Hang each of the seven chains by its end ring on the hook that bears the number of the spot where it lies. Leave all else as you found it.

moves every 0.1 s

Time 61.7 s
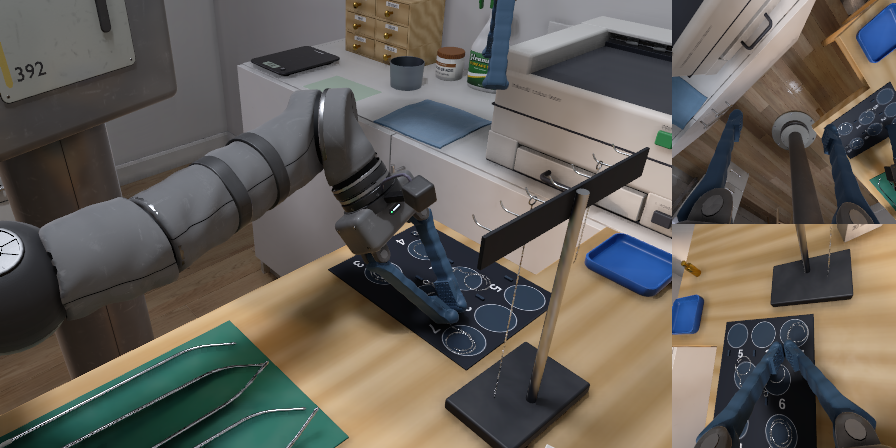C533 R535618383556579477437523425002e440571338 L561576470500600500480500402124e521533540

R493501503
R494499503
R496496501499500502500
R497493499494500506500
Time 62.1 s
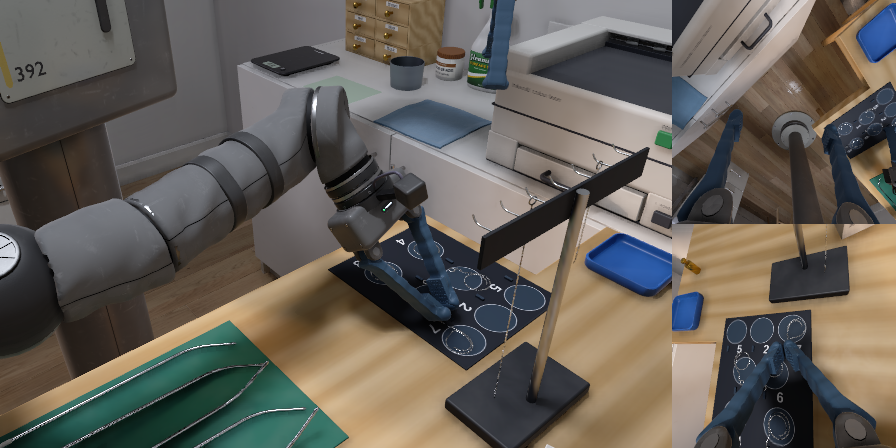C533 R533618383556580477437522425002e439571338 L561576470500600500480500402124e521533540

R498490497489500510500
R498492498490500509500
hold
hold
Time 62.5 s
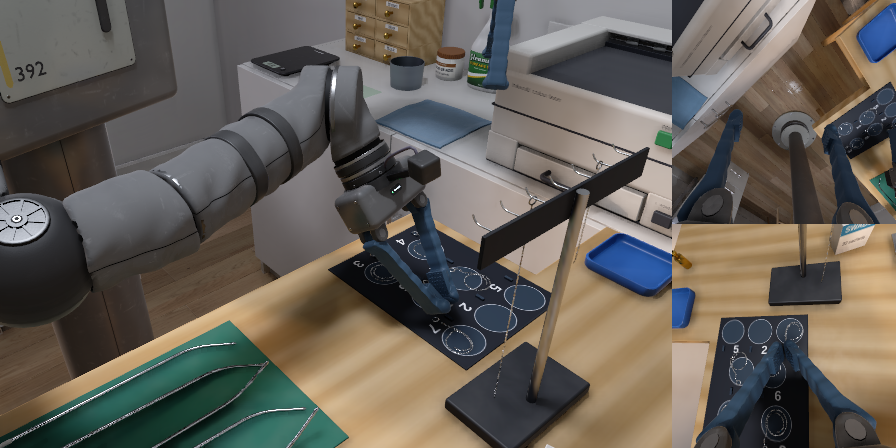C533 R532615383549582469436509424002e444567342 L561576470500600500480500402124e521533540

hold
hold
hold
hold
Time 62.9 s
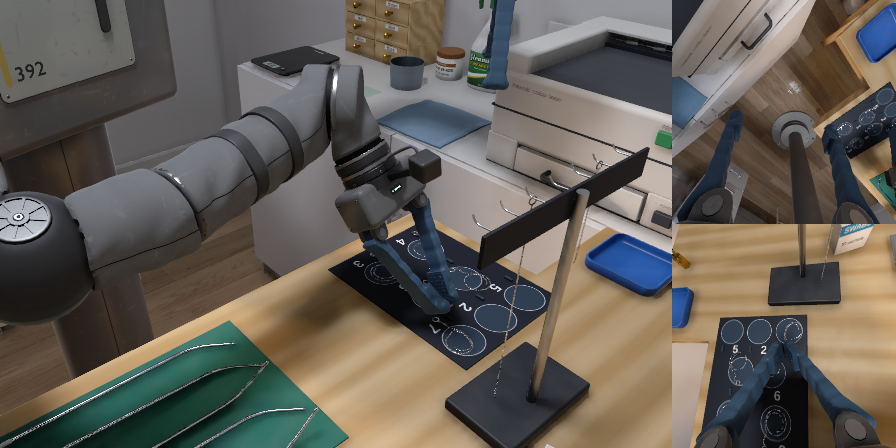C533 R532615383548582468436508424002e444567342 L561576470500600500480500402124e521533540

hold
hold
hold
R502502500500495499500
